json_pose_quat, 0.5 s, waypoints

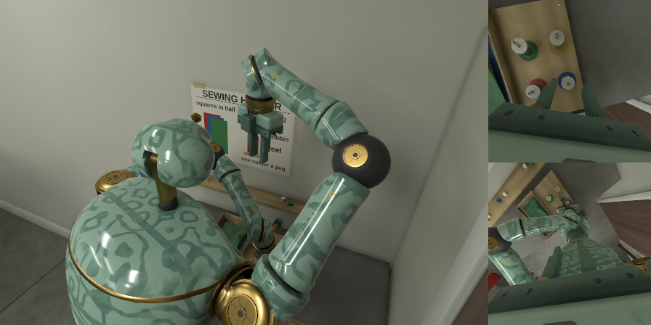R 316 -19 1354, 0 0 -100, -13 -99 0, 30. L 395 -36 898, 34 -5 -94, -14 -99 0, 47. Base. Camera -196 -446 1749, 62 58 -53, 68 -73 1
{"right": {"position": [0.316, -0.019, 1.354], "rotation": [0.000, -0.998, 0.066, 0.000], "gripper": 0.030}, "left": {"position": [0.395, -0.036, 0.898], "rotation": [0.013, 0.982, -0.067, 0.175], "gripper": 0.047}, "base": [0.000, 0.000, 0.000]}

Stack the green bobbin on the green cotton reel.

{"left": {"position": [0.432, -0.017, 0.996], "rotation": [-0.001, 0.985, -0.015, 0.174], "gripper": 0.037}}
